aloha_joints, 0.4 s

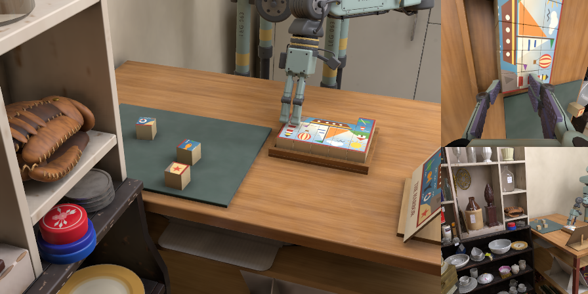R joints -93 97 78 133 90 78 -131, 621 148 56, 36 -1 -93, 93 -2 36, 54. Torso joints 580. Base. Camera 1742 383 657, -80 -30 -52, -34 94 -1
[-1.632, 1.701, 1.356, 2.319, 1.566, 1.354, -2.282, 0.45, 0.580, 0.000, 0.000, 0.000]

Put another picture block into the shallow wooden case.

[-1.616, 1.720, 1.335, 2.292, 1.518, 1.381, -2.271, 0.45, 0.580, 0.000, 0.000, 0.000]
